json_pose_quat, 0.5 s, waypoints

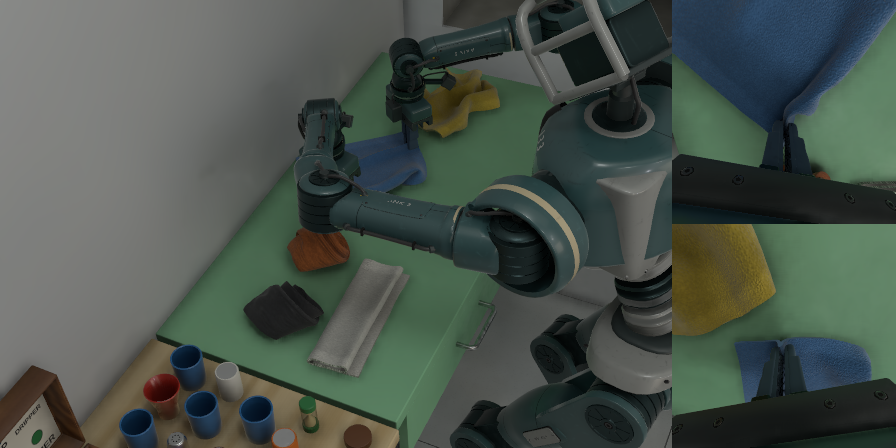R 550 -140 804, 0 -1 -100, -92 38 0, 4. L 551 94 815, -1 -4 -100, -100 -4 1, 4. Base. Camera -533 1157 2174, 52 -51 -68, -75 -66 -8
{"right": {"position": [0.550, -0.140, 0.804], "rotation": [0.003, 0.555, -0.832, 0.003], "gripper": 0.004}, "left": {"position": [0.551, 0.094, 0.815], "rotation": [0.016, 0.723, -0.691, 0.011], "gripper": 0.004}, "base": [0.000, 0.000, 0.000]}

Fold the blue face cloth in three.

{"right": {"position": [0.540, -0.142, 0.805], "rotation": [0.002, 0.596, -0.803, 0.004], "gripper": 0.000}, "left": {"position": [0.517, 0.089, 0.811], "rotation": [0.006, 0.686, -0.728, 0.001], "gripper": 0.000}}
